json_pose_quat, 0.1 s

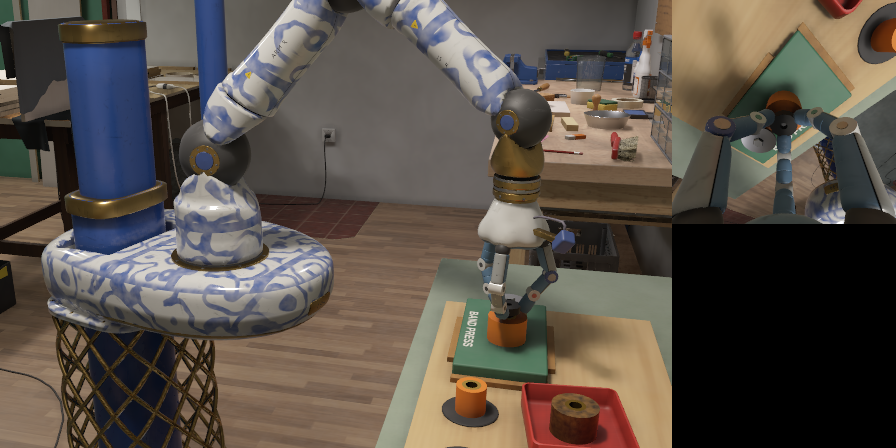R 540 19 90, 0 0 -100, -88 -48 -1, 25, tips 0 -21 146, 18 11 146, -17 10 146. Base. Camera 805 -899 502, -48 82 -31, 86 50 0
{"arm": {"position": [0.540, 0.019, 0.090], "rotation": [0.002, -0.860, 0.510, -0.001], "gripper": 0.025, "thumb": [0.000, -0.021, 0.146], "index": [0.018, 0.011, 0.146], "middle": [-0.017, 0.010, 0.146]}, "base": [0.000, 0.000, 0.000]}

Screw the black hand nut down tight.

{"arm": {"rotation": [0.002, -0.717, 0.697, -0.002], "gripper": 0.010, "thumb": [0.000, -0.010, 0.141], "index": [0.003, 0.002, 0.139], "middle": [-0.005, 0.000, 0.139]}}
